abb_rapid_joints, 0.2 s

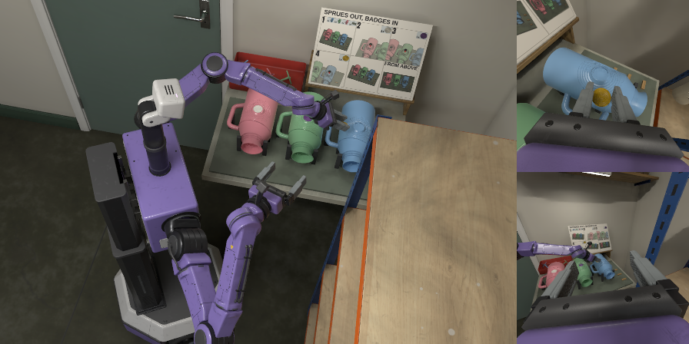R joints 150 97 87 139 90 56 -3, 382 -215 481, 81 59 -7, 59 -78 20, 94. L joints 110 26 68 76 55 49 43, 748 101 193, 79 -16 -60, -20 -98 -1, 34. Torso joints 639. Base. Camera -5 -954 1777, 20 50 -84, 95 -32 4
T_ROB_R: MoveAbsJ [150.1,97.0,87.1,138.6,89.7,56.0,-2.8], vmax, fine, tool0;
T_ROB_R: g_MoveTo 94.0;
T_ROB_L: MoveAbsJ [109.7,26.2,67.5,76.4,55.4,48.7,42.9], vmax, fine, tool0;
T_ROB_L: g_MoveTo 34.4;
Set_torso [639.1];
Set_base [0.0,0.0,0.0];

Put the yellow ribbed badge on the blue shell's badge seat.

T_ROB_R: MoveAbsJ [150.1,97.1,87.1,138.6,89.8,55.9,-2.9], vmax, fine, tool0;
T_ROB_L: MoveAbsJ [107.2,24.9,69.5,69.7,62.1,44.5,34.3], vmax, fine, tool0;
T_ROB_L: g_MoveTo 24.6;
